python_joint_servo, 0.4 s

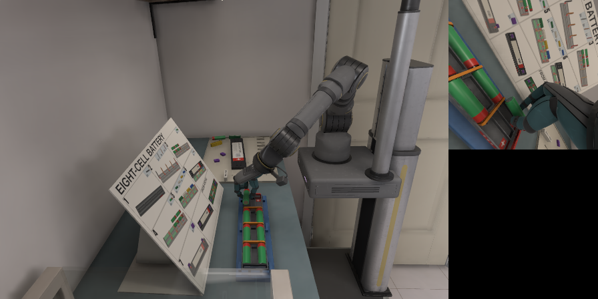R joints -88 37 -40 92 -21 50 65, 395 340 913, -1 -26 -97, 100 -1 0, 7, tips 14 25 104, 13 51 105, 5 37 54. Torso joints 511. Base. Camera 373 1068 1389, 10 -91 -41, -100 -8 -6
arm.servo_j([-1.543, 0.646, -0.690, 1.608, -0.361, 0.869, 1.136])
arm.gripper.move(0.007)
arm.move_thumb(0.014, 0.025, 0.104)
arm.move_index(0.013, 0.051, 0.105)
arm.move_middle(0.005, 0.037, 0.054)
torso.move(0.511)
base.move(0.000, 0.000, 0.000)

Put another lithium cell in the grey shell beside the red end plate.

arm.servo_j([-1.551, 0.653, -0.686, 1.635, -0.383, 0.827, 1.126])
arm.gripper.move(0.000)
arm.move_thumb(0.014, 0.031, 0.103)
arm.move_index(0.014, 0.045, 0.104)
